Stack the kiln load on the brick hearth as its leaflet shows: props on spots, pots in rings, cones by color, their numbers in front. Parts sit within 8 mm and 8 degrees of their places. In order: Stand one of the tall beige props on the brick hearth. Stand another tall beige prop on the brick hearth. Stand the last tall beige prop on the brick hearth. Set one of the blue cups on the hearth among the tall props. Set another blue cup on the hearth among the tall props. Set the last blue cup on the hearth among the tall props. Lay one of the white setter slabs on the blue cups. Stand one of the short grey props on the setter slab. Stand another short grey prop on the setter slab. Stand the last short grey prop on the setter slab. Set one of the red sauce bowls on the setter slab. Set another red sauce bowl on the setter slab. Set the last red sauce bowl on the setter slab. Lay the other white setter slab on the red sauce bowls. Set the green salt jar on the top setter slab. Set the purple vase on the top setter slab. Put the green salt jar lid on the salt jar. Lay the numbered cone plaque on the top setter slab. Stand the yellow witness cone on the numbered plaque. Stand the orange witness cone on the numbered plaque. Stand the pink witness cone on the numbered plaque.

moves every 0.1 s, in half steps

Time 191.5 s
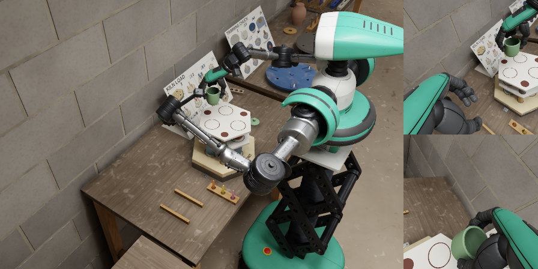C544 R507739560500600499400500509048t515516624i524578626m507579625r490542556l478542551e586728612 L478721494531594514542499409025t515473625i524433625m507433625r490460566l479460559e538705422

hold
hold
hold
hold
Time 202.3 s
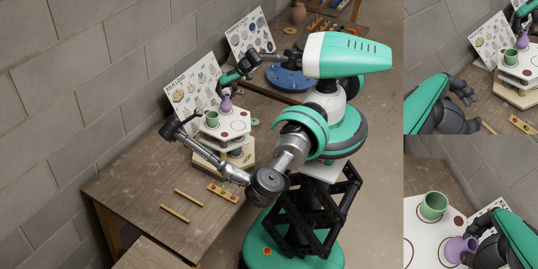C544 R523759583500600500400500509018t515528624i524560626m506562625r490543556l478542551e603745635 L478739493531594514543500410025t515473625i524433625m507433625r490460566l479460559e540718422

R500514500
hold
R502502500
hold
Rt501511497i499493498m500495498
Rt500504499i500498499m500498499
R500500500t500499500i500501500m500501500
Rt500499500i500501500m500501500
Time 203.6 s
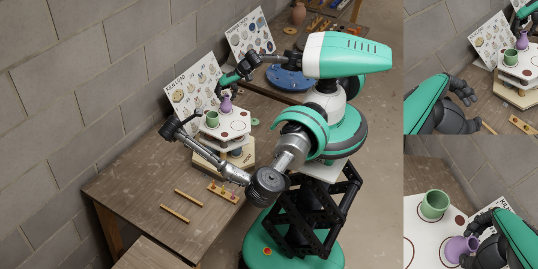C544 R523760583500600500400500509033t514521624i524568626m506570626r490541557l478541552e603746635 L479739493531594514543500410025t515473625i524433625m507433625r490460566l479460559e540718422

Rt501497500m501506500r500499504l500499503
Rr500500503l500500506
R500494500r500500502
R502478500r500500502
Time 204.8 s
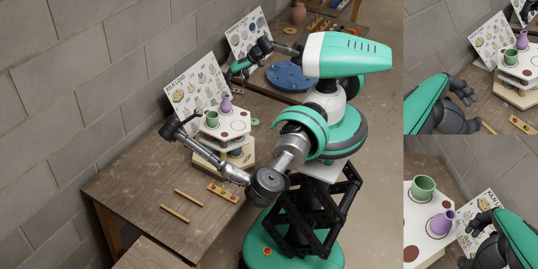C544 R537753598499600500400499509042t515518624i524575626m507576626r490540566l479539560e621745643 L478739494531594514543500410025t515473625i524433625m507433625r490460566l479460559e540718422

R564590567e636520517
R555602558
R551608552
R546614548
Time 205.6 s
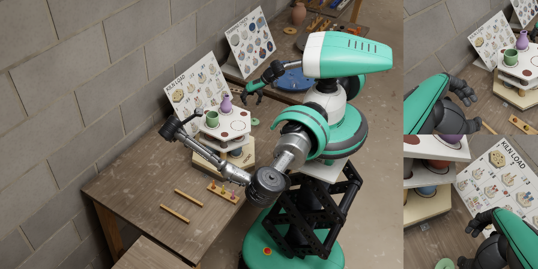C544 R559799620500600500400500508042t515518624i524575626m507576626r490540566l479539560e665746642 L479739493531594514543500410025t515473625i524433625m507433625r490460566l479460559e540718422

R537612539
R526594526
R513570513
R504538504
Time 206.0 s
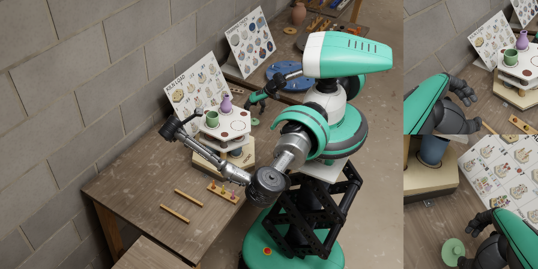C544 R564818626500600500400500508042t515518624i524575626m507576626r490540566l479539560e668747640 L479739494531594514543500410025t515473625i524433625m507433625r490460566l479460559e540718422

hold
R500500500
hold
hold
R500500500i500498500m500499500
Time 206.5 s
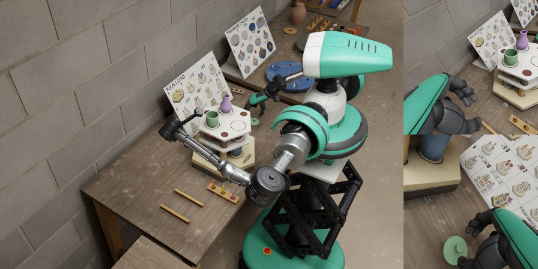C544 R565821627500600500400500509042t515518624i524575626m507576626r490540566l479539560e668748640 L479739493531594514543500410025t515473625i524433625m507433625r490460566l479460559e540718422

R502508498t500505500i500493500m500494500
R504518498
R504522498i500493500m500494500
R502522500t500504500i500493500m500494500
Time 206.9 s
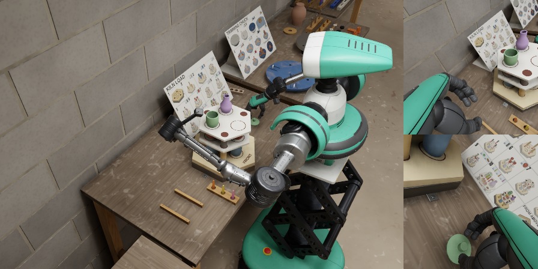C544 R565824626500600500400500509030t515523624i524567626m507569626r490540566l479539560e668749640 L479739493531594514543500410025t515473625i524433625m507433625r490460566l479460559e540718422

R500522500t500504500i500493500m500494500
R500518500t500504500i500493500m500494500
R500510500t500504500i500493500m500494500
Rt500505500i500493499m500494500
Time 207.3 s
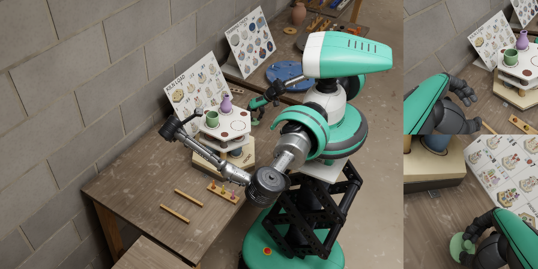C544 R565828626500600500400500509018t516527624i524559626m507562626r490540566l479539560e668751639 L479739494531594514543500410025t515473625i524433625m507433625r490460566l479460559e540718422

Rt499505500i500492499m500494500
Rt499505500i499493500m500494500
Rt499500500i499499500m500494500
Rt501504499i499498499m500498499
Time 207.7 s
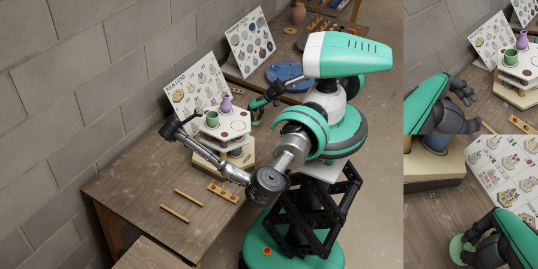C544 R565827626500600500400500509012t515529625i524554627m507557627r490540566l479539560e668751639 L479739493531594514543500410025t515473625i524433625m507433625r490460566l479460559e540718422

Rt501510497i499496497m499496497r500500498l500500498
Rt502516495i499496497m499496496r500500497
Rt502513497i499497498m499496498l501500497
Rt501511497i499497498r500500497
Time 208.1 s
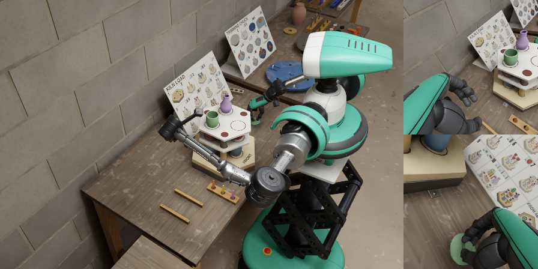C544 R565828626500600500400500509009t515532624i524554626m506558626r490540563l479539557e668751639 L479739494531594514543500410025t515473625i524433625m507433625r490460566l479460559e540718422

R500496498i499495498m500494498r500500497l501500497
R500476500
R500450500r500500497l500500498
R500414500m500493497r500500497l500500498
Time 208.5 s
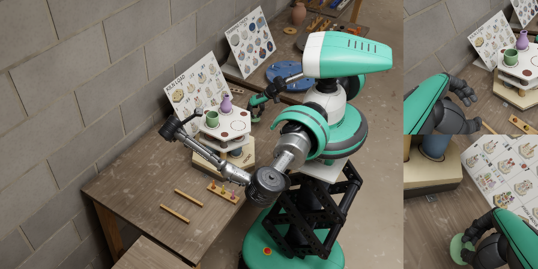C544 R565821626500600500400500509009t515532624i524554625m506558626r490540560l479539554e669748640 L479739494531594514543500410025t515473625i524433625m507433625r490460566l479460559e540718422

R500388500l500500498
R500372500t501511497i498494498r500501498l500501498
R498366496t501513496i498493497m500492496l500501498
R491366489
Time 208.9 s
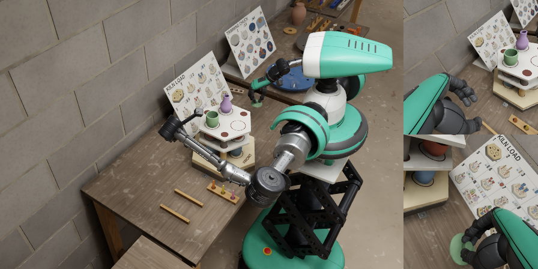C544 R565794626500600500400500509009t515532624i524553625m507558626r491540557l479540552e672738641 L479739493531594514543500410025t515473625i524433625m507433625r490460566l479460559e540718422

R482368479r499501499l500501499
R469372466e449514518
R458378455e420528525
R447390442i498494498r500502499e384536526
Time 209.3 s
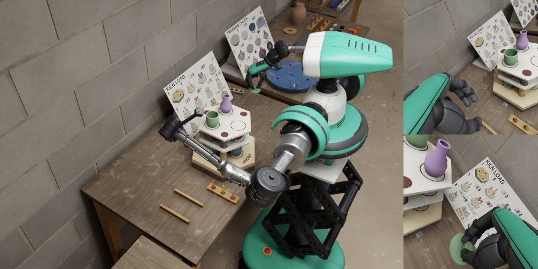C544 R558767618500600500400500509009t515532624i524553625m507557625r490541557l478541551e663739644 L479739494531594514543500410025t515473625i524433625m507433625r490460566l479460559e540718422

R440400431e357530520
R433410423e342514509
R427416418e337494494
R422430412e344480479
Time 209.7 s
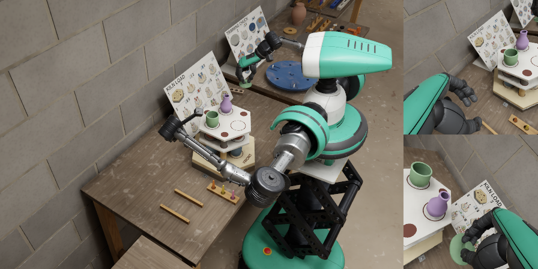C544 R543749602500600500400500509009t515532624i524553625m507557625r490543556l478541551e631742646 L478739494531594514543500410025t515473625i524433625m507433625r490460566l479460559e540718422

R420444406
R418464403
R413484399
R413508399
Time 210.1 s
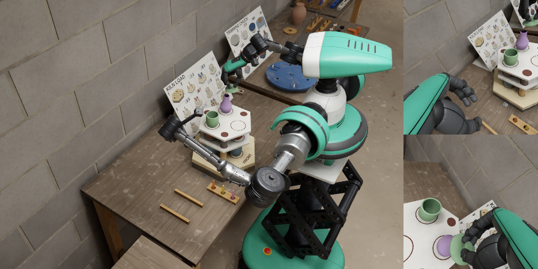C544 R525743581501600500400501509009t515532624i524553625m507557625r490543556l478541551e602736636 L479739493531594514543500410025t515473625i524433625m507433625r490460566l479460559e540718422

R413524401
R418532407
R427534416
R449538440e464502457
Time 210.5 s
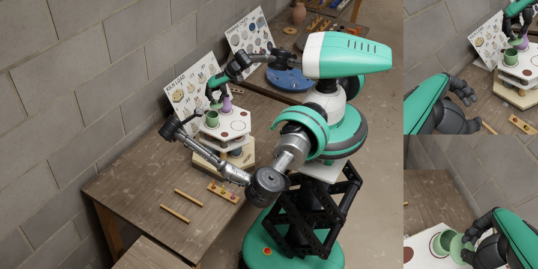C544 R509750562501600500400501509009t515532624i524553625m507558625r490543556l478541551e585735621 L478739493531594514543500410025t515473625i524433625m507433625r490460566l479460559e540718422

R471538468
R489524491
hold
hold
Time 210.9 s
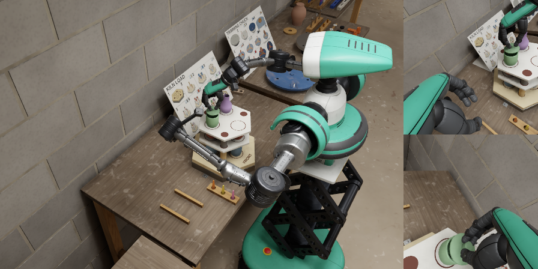C544 R506754560500600500400500509009t515532624i524553625m507557625r490543556l478541551e583736619 L479739494531594514543500410025t515473625i524433625m507433625r490460566l479460559e540718422

R500500500
R500502500
R500518498
R500532498
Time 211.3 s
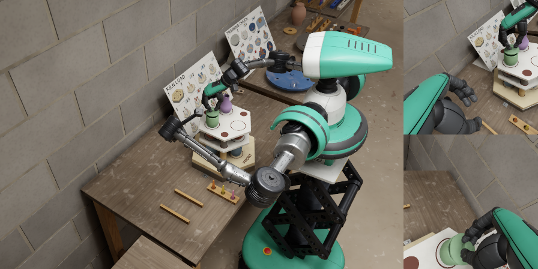C544 R506757560500600500400500509009t515532624i524553625m507558625r490543556l478541551e583737619 L478739493531594514543500410025t515473625i524433625m507433625r490460566l479460559e540718422

R500524498
R500508500
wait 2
Rt500507498i499497499m499496498
R500500500t501500500i500500501m500499500
Rt500499500i500501500m500501500
Rt500498500i500502500m501502500
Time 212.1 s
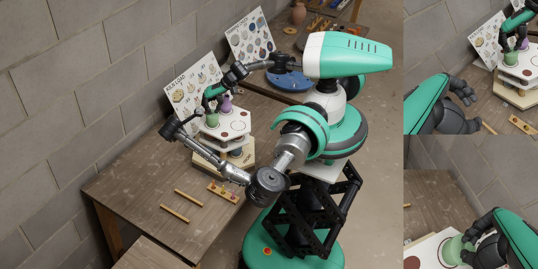C544 R506758560500600500400500509011t515530624i524554626m507558625r490543556l478541551e583739619 L479739493531594514543500410025t515473625i524433625m507433625r490460566l479460559e540718422

Rt500498500i500502499m500503500
Rt500498500i500503500m500503500
Rt500493500i500513500m500509500r500500503l500499502
Ri500513500m500509500r500499504l500498505
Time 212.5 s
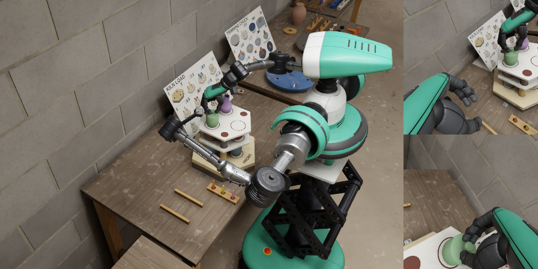C544 R506758559500600500400500509018t515527624i524559626m507562625r490543556l478541552e583739619 L479739493531594514543500410025t515473625i524433625m507433625r490460566l479460559e540718422

Rt500496500r500497505
Rt500501500r500498505
R500494500t500499500i500503500m499503500r500500504l501500502
R500474502t500494500i500508500m499508500r500501503l501500502
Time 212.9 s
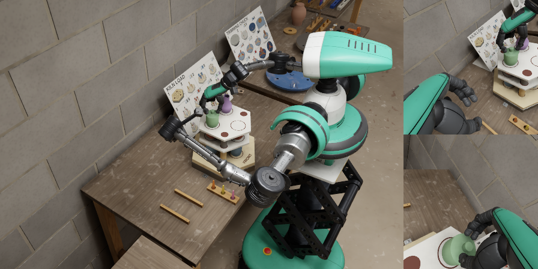C544 R506758560500600500400500509031t515524624i524569625m507570625r490540563l478539556e583739619 L478739493531594514543500410025t515473625i524433625m507433625r490460566l479460559e540718422

R501454508t500487500i500513500m500513500r500500502
R504442524500504500500t500487500i500513500m500512500r500500502l500500502
R508448549500510500500m500508500
R513474585500520500500r500499501
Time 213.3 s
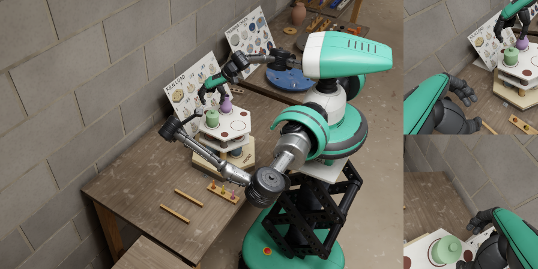C544 R507748565500600500401500512057t515511624i524583626m506583625r490541565l478539559e584734620 L478739493531594514543500410025t515473625i524433625m507433625r490460566l479460559e540718422

R516498615500530500500r500499501
R517512631500540500500e553504554
R519516633500546500500
R519518633502550498500
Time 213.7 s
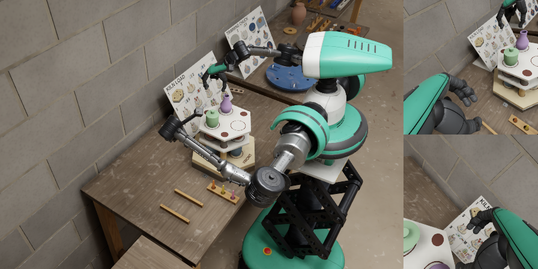C544 R510749591499600499408499538060t515509624i524584625m506584625r490540566l478539559e594735631 L479739494531594514543500410025t515473625i524433625m507433625r490460566l479460559e540718422

R521522631502550498500
R523528631500550500500
R527536628500550500500
R530544624500550498500e546510524
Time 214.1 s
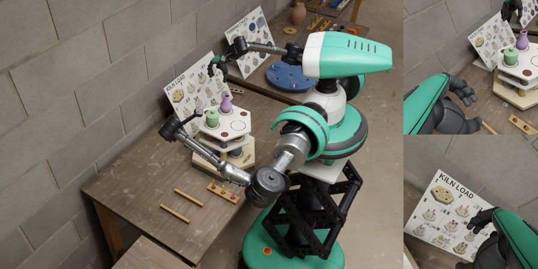C544 R515754615499600499425500566060t515509624i524584625m506584625r490540566l478539559e605738638 L478739493531594515543500410025t515473625i524433625m507433625r490460566l479460559e540718422

R534552620502550498500e546512522
R538562613502550500500e546518518
R541572607502550500500
R543578601500548500500
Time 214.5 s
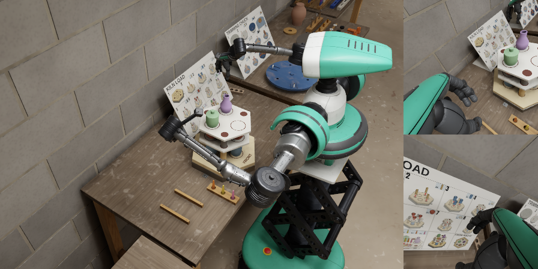C544 R523768643500600500458500591060t515509624i524584625m506584625r490540566l478539559e614742642 L478739493531594514543500410025t515473625i524433625m507433625r490460566l479460559e540718422

R546584596500548500500
R548588590502550500500
R549592584502550498500
R549596582500550498500e518524498
